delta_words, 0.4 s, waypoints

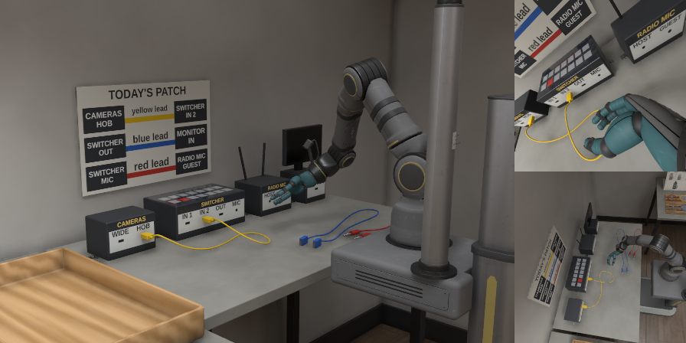R 57 405 1659, -71 30 -63, -36 61 70, 23, tips 13 22 104, 20 57 106, 6 57 105. Base. Camera 522, 0 20 98, 100 0 0

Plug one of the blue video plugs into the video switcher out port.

R right 50 near 20 tipaway 24 ccw 20 tipleft 4 close 1t499500500i500499500m500500500 B500500500
